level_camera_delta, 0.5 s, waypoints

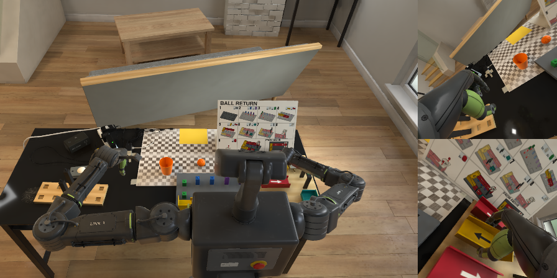R 378 1203 998, 2 100 -2, -5 2 100, 50, tips 15 13 125, 24 78 126, 6 77 126, -10 40 66, -21 39 60. L -306 1020 815, 0 100 1, 4 1 -100, 19, tips 15 -23 124, 15 -70 125, 7 -43 74, -10 -40 66, -22 -39 59. Base. Camera 1247, 3 71 70, 100 -5 0

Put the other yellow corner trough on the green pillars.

R499484499500500500481t503535491i498482496m499483494r500500495l501501495 L500500500500500500499t500500499i500500501m500500500r500500500l500500500 B500500500
